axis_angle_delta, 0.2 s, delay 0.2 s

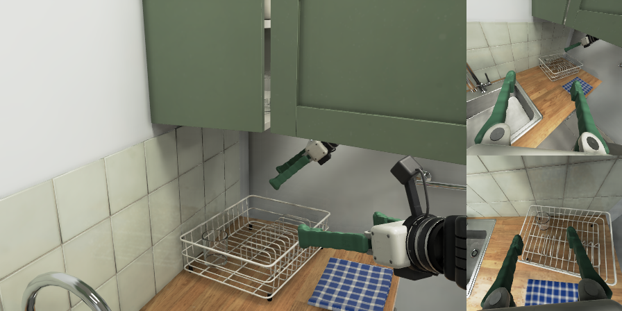R 734 -152 314, 74 13 -66, 18 -98 0, 100. L 447 375 435, 72 -62 -30, -66 -75 -5, 124. Camera 329 1016 742, 41 -87 -28, -91 -42 -2

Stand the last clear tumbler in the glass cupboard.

right position: 6.8 1.9 -7.4; rotation: 0.00 -0.35 0.94 1.7
left position: 0.0 0.0 0.0; rotation: -0.52 -0.53 -0.67 0.1
